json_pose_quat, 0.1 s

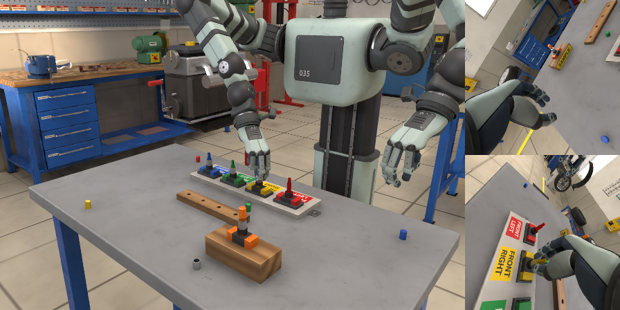R 409 24 60, -1 0 -100, 51 86 -1, 6, tips 12 31 104, 20 50 105, 5 49 105, -9 35 48. L 432 348 153, -1 0 -100, -97 26 1, 22, tips 12 -22 105, 20 -56 105, 5 -56 105, -9 -34 55. Base. Camera 1074 538 411, -70 -63 -34, -67 74 0
{"right": {"position": [0.409, 0.024, 0.060], "rotation": [0.003, -0.266, -0.964, 0.003], "gripper": 0.006, "thumb": [0.012, 0.031, 0.104], "index": [0.020, 0.050, 0.105], "middle": [0.005, 0.049, 0.105], "ring": [-0.009, 0.035, 0.048]}, "left": {"position": [0.432, 0.348, 0.153], "rotation": [0.004, 0.607, -0.794, -0.001], "gripper": 0.022, "thumb": [0.012, -0.022, 0.105], "index": [0.020, -0.056, 0.105], "middle": [0.005, -0.056, 0.105], "ring": [-0.009, -0.034, 0.055]}, "base": [0.000, 0.000, 0.000]}

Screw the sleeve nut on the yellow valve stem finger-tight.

{"right": {"position": [0.408, 0.024, 0.057], "rotation": [0.000, -0.453, -0.892, 0.005], "gripper": 0.000, "thumb": [0.014, 0.040, 0.101], "index": [0.019, 0.045, 0.104], "middle": [0.005, 0.044, 0.103], "ring": [-0.009, 0.036, 0.047]}, "left": {"position": [0.433, 0.349, 0.153], "rotation": [0.003, 0.607, -0.794, -0.001], "gripper": 0.021, "thumb": [0.013, -0.022, 0.105], "middle": [0.005, -0.055, 0.105]}}
